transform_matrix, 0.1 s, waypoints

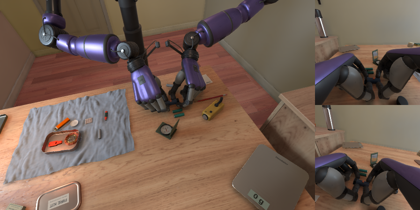R 497 379 6, -18 42 -89, 92 40 0, 6, tips 30 59 196, 31 107 198, 11 76 130, -17 70 116, -38 68 104. L 479 423 8, 48 -36 -80, -70 -71 -10, 12, tips 30 -55 195, 30 -108 198, 11 -79 110, -18 -76 98, -39 -73 89. Camera 1036 549 672, -60 -25 -76, -30 95 -7
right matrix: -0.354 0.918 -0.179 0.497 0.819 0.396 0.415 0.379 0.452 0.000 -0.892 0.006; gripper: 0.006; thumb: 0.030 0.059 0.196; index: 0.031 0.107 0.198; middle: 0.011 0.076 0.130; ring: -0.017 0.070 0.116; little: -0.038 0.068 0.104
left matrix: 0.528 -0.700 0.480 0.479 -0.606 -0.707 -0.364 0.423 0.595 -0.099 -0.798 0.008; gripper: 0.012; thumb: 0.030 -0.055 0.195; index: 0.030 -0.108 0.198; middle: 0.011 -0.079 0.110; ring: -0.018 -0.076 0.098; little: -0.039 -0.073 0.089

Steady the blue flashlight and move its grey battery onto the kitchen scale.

right matrix: -0.357 0.916 -0.183 0.497 0.813 0.401 0.423 0.379 0.460 0.002 -0.888 0.006; gripper: 0.002; thumb: 0.030 0.061 0.195; index: 0.031 0.099 0.196; middle: 0.011 0.076 0.125; ring: -0.017 0.070 0.111; little: -0.037 0.069 0.100
left matrix: 0.528 -0.702 0.478 0.479 -0.606 -0.706 -0.367 0.422 0.595 -0.096 -0.798 0.008; gripper: 0.000; thumb: 0.030 -0.057 0.194; index: 0.030 -0.106 0.197; middle: 0.011 -0.079 0.111; ring: -0.018 -0.075 0.098; little: -0.038 -0.073 0.089
